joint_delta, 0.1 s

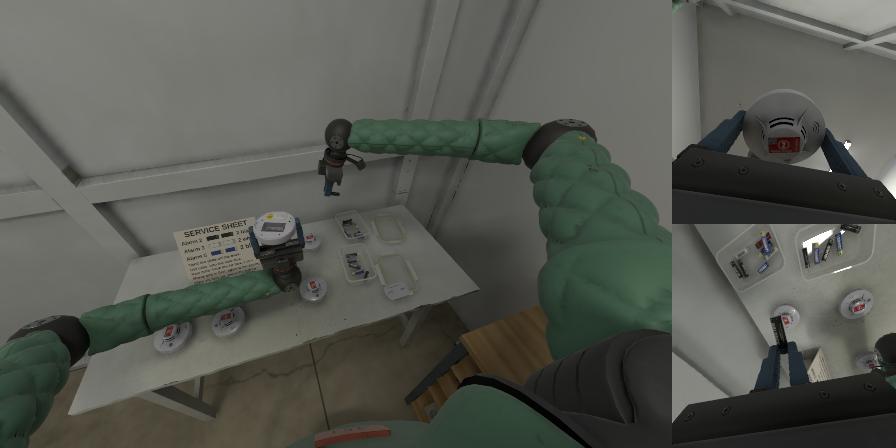R joints 92 50 -95 109 85 -73 -21, 784 -191 309, 17 16 -97, -97 17 -15, 13. L joints 55 30 -92 110 -126 -98 97, 568 -2 378, 0 0 100, 0 100 0, 99. Torso joints 753. Base. Head -17 42. Camera 145 -27 758, 70 -22 -68, -29 -96 0

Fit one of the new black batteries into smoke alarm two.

R517489514549528485580487 L500500501500500501500490 B500500500 E501500
